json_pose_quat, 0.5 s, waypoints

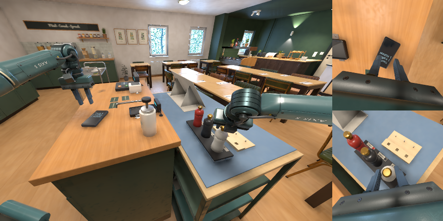R 526 -141 1013, 58 -9 -81, -15 -99 1, 38. L 504 500 1074, 1 -1 -100, -41 91 -1, 34. Base. Camera 117 19 1309, 84 18 -51, 21 -98 0
{"right": {"position": [0.526, -0.141, 1.013], "rotation": [0.027, 0.948, -0.070, 0.308], "gripper": 0.038}, "left": {"position": [0.504, 0.500, 1.074], "rotation": [0.003, -0.208, 0.978, -0.006], "gripper": 0.034}, "base": [0.000, 0.000, 0.000]}

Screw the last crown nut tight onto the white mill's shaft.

{"right": {"position": [0.528, -0.142, 1.011], "rotation": [0.007, 0.998, -0.063, 0.003]}}
